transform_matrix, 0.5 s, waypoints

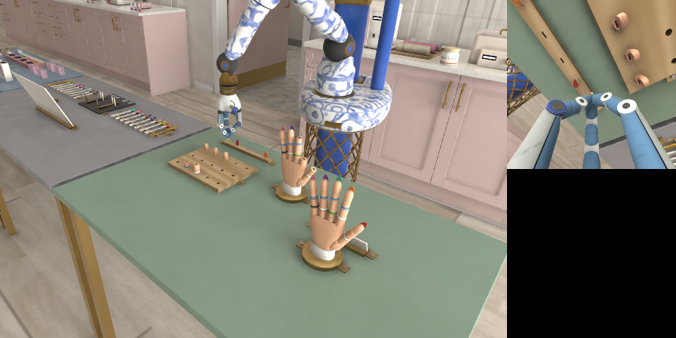R 318 -324 63, 1 0 -100, 15 -99 0, 0, tips 0 -6 146, 8 5 146, -6 4 146. Base. Camera 1477 210 622, -82 -31 -49, -36 93 2
matrix: 0.989 0.149 0.006 0.318 0.149 -0.989 0.003 -0.324 0.006 -0.002 -1.000 0.063; gripper: 0.000; thumb: 0.000 -0.006 0.146; index: 0.008 0.005 0.146; middle: -0.006 0.004 0.146
base: 0.000 0.000 0.000

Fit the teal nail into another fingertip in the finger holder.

matrix: 0.991 0.134 0.000 0.402 0.134 -0.991 0.006 -0.290 0.001 -0.006 -1.000 0.082; thumb: 0.000 0.005 0.139; index: -0.007 -0.004 0.136; middle: 0.008 -0.005 0.136
